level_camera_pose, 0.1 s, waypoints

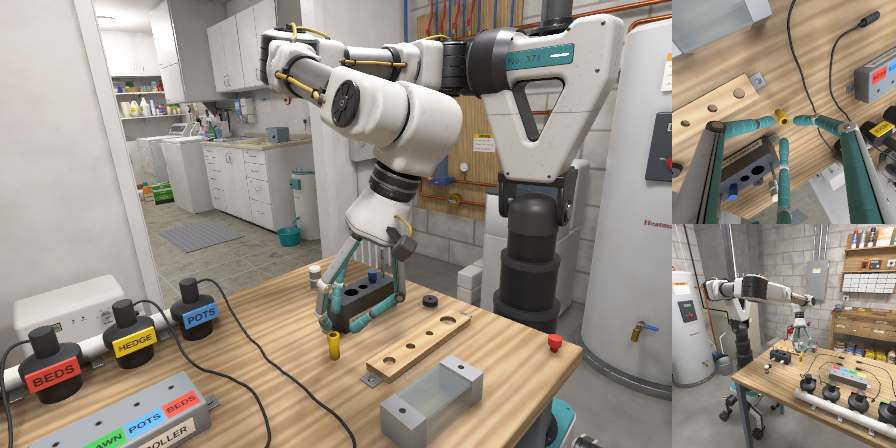R -15 296 477, -37 92 11, -89 -38 26, 34, tips 0 -23 200, 20 11 200, -20 12 199. Base. Camera 365, -2 30 95, 100 7 0
R496574369463592511411462526034t500500500i500500500m500500500 B500500500

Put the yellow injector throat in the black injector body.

R495573370483598505406482528034m501499500
